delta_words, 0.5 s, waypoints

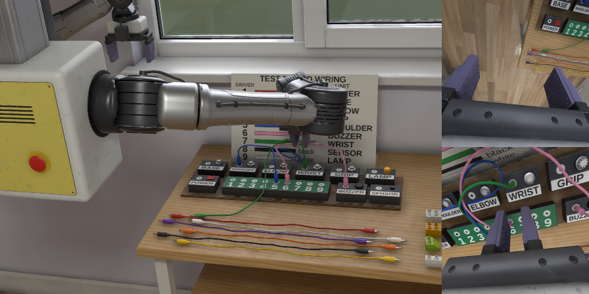R 141 831 1655, 10 97 23, 93 -1 -36, 19. L -291 575 1723, 0 100 0, 96 0 -27, 94. Base. Camera 974, -4 45 89, 100 9 0

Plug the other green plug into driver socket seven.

R left 50 up 50 near 80 tipnear 27 cw 22 tipleft 18 L up 1 B500500500
